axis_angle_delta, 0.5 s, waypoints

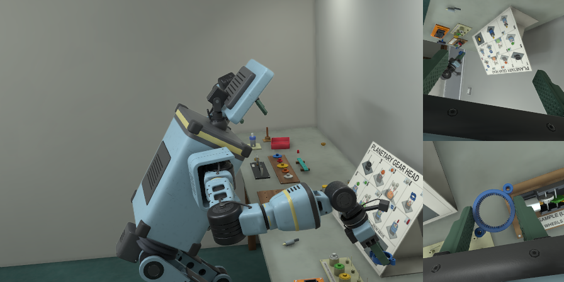R 417 -685 936, 50 -16 -85, -30 -95 1, 51. L 325 152 1153, 29 -73 -62, 95 29 11, 110. Base. Camera -234 -1737 1645, 18 94 -29, 97 -22 -8

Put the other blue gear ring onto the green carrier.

right position: -5.5 13.9 4.7; rotation: 0.02 0.01 1.00 34.3; gripper: 4.1
left position: 0.0 0.0 0.0
base: 0.0 0.0 0.0
